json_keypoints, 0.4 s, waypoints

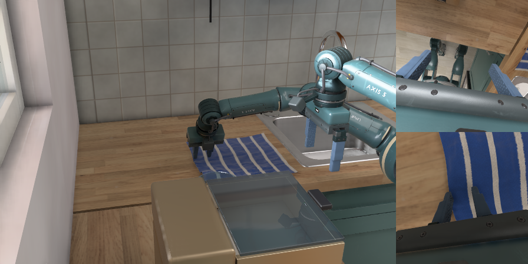R 583 -527 33, 0 -46 -89, -100 -1 0, 36. L 408 -82 239, 0 0 -100, 0 -100 0, 110. Camera 867 710 687, -19 -89 -41, -98 21 0
{"right": {"points": [582.3, -472.7, 140.1, 610.7, -527.0, 33.2, 554.8, -527.7, 33.4]}, "left": {"points": [408.2, -82.3, 358.6, 408.2, -147.4, 238.6, 408.3, -17.4, 238.6]}}

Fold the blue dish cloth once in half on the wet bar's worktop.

{"right": {"points": [591.7, -475.6, 130.0, 619.8, -530.6, 23.4, 563.9, -530.9, 23.4]}, "left": {"points": [408.3, -82.3, 358.5, 408.2, -147.3, 238.5, 408.3, -17.3, 238.4]}}
